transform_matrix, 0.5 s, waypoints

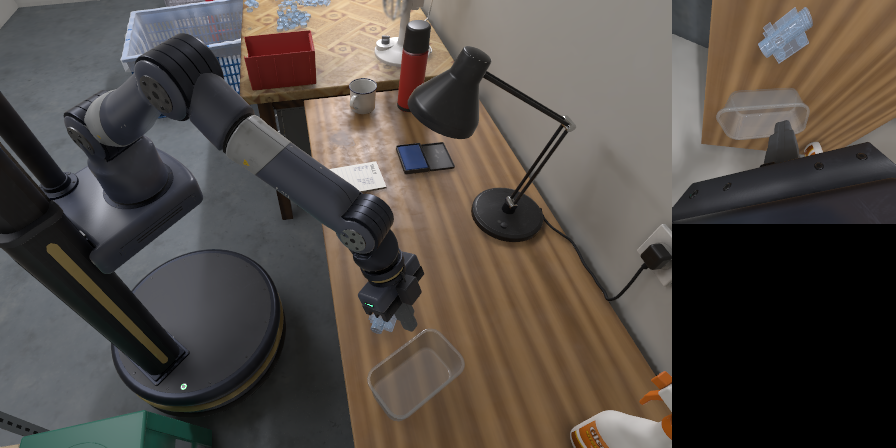R 126 -710 868, -1 -45 -89, 100 -2 0, 0. Camera -181 -812 1520, 49 40 -77, 60 -80 -3
matrix: 0.019 1.000 -0.008 0.126 0.893 -0.020 -0.450 -0.710 -0.450 0.001 -0.893 0.868; gripper: 0.000

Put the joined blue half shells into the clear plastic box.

matrix: -0.128 0.990 0.059 0.147 0.896 0.141 -0.421 -0.665 -0.425 -0.001 -0.905 0.854; gripper: 0.047
